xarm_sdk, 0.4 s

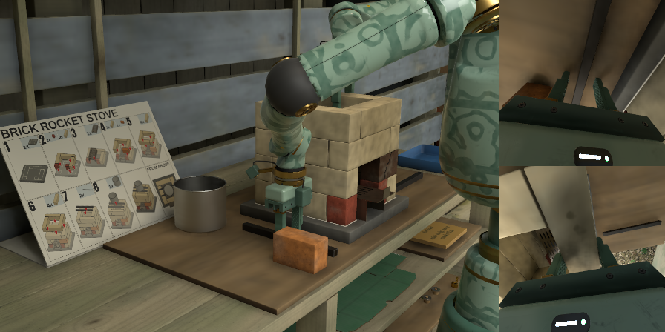R 459 -94 255, 0 0 -100, 1 -100 0, 49. L 396 224 28, 0 -1 -100, 0 -100 1, 46. Base. Camera -297 1232 528, 60 -75 -27, -78 -62 0
right.set_servo_cartesian([459.0, -94.1, 254.6, -180.0, 0.2, 0.5])
right.set_gripper_position(377)
left.set_servo_cartesian([395.9, 223.8, 28.4, 179.7, 0.2, -0.1])
left.set_gripper_position(352)
base.move(0.0, 0.0, 0.0)

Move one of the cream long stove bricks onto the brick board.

right.set_servo_cartesian([466.5, -105.6, 274.4, -180.0, 0.2, 0.6])
right.set_gripper_position(299)
left.set_servo_cartesian([403.1, 225.9, 76.8, 179.7, 0.1, -0.2])
left.set_gripper_position(584)
